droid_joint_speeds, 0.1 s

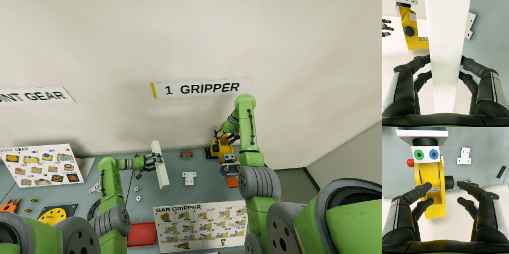R joints 9 -10 92 27 71 -147 -35, 510 -223 1086, -3 19 -98, 2 98 19, 52, tips 18 -34 147, 18 34 147, -18 34 147, -18 -34 146. L joints 27 -22 70 28 97 -114 -69, 476 157 952, 24 -84 -48, -14 46 -88, 44, tips 18 30 146, 18 -30 146, -18 -30 146, -18 30 146. Torso joints 834. Base. Camera 111 -6 1678, 65 -6 -76, -9 -100 0

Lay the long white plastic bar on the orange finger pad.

[-0.45, -0.01, -0.06, 0.08, -0.10, 0.29, 0.08, 0.59, 0.000, 0.000, 0.000, 0.000, 0.000, 0.000, 0.000, 0.000, 0.000, 0.000, 0.000, 0.000, 0.10, 0.03, 0.01, -0.12, 0.47, -0.23, 0.02, 0.77, 0.000, 0.000, 0.000, 0.000, 0.000, 0.000, 0.000, 0.000, 0.000, 0.000, 0.000, 0.000, 0.000, 0.000, 0.000, 0.00]
